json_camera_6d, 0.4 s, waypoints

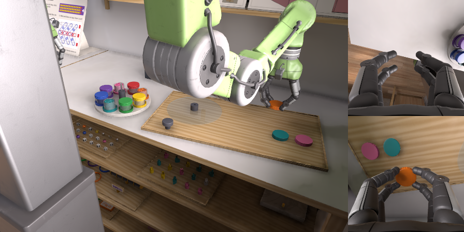R 322 -41 829, 0 85 52, -86 -27 43, 25, tips 19 -20 145, 18 21 145, -18 21 145, -18 -21 145. L -464 -201 988, -1 86 51, 96 16 -24, 40, tips 18 28 147, 18 -28 147, -18 -28 146, -18 28 147. Base. Camera 1277, 1 -86 -52
{"right": {"position": [0.322, -0.041, 0.829], "rotation": [-0.509, 0.450, -0.734, -0.861, -0.266, 0.434], "gripper": 0.025, "thumb": [0.019, -0.020, 0.145], "index": [0.018, 0.021, 0.145], "middle": [-0.018, 0.021, 0.145], "ring": [-0.018, -0.021, 0.145]}, "left": {"position": [-0.464, -0.201, 0.988], "rotation": [0.292, -0.489, 0.822, 0.956, 0.160, -0.245], "gripper": 0.040, "thumb": [0.018, 0.028, 0.147], "index": [0.018, -0.028, 0.147], "middle": [-0.018, -0.028, 0.146], "ring": [-0.018, 0.028, 0.147]}, "base": [0.000, 0.000, 0.000]}

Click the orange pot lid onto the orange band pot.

{"right": {"position": [0.190, -0.091, 0.861], "rotation": [-0.278, 0.494, -0.824, -0.961, -0.148, 0.235], "gripper": 0.010, "thumb": [0.018, -0.001, 0.137], "index": [0.019, -0.006, 0.133], "middle": [-0.017, -0.006, 0.133], "ring": [-0.017, 0.006, 0.133]}, "left": {"position": [-0.465, -0.201, 0.988], "rotation": [0.292, -0.489, 0.822, 0.956, 0.159, -0.245], "gripper": 0.040, "thumb": [0.018, 0.029, 0.147], "index": [0.018, -0.027, 0.147], "middle": [-0.018, -0.028, 0.146], "ring": [-0.018, 0.029, 0.147]}, "base": [0.000, 0.000, 0.000]}
